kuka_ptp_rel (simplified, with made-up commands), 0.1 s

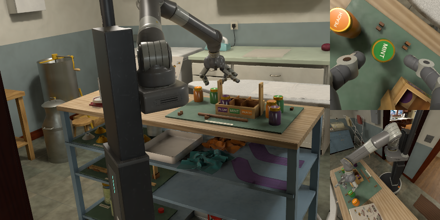R joints -74 57 -54 99 69 56 -11, 572 435 141, 19 36 -91, 91 -41 3, 61, tips 0 -43 176, 30 121 161, 0 41 177, -30 122 159. Torso joints 880. Base. Camera -437 -1302 645, 35 88 -31, 92 -40 -8

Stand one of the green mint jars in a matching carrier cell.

GRIP(61.5)
